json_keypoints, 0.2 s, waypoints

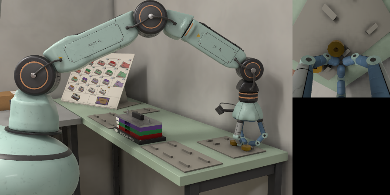R 410 -469 4, 0 0 -100, 98 -17 0, 10, tips 0 -13 132, 11 6 132, -12 7 132. Base. Camera -693 -953 374, 76 62 -17, 63 -78 -2
{"arm": {"points": [409.4, -469.7, 123.6, 394.8, -466.5, 3.6, 424.4, -471.7, 3.6], "thumb": [0.0, -13.0, 131.9], "index": [10.7, 6.1, 132.0], "middle": [-11.8, 6.7, 131.9]}, "base": [0.0, 0.0, 0.000]}

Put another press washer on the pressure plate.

{"arm": {"points": [408.9, -469.4, 127.6, 398.9, -466.8, 7.6, 418.6, -470.3, 7.6], "thumb": [0.0, -7.1, 128.1], "index": [1.8, 1.1, 126.3], "middle": [-2.9, 1.7, 126.1]}, "base": [-0.1, 0.0, 0.000]}
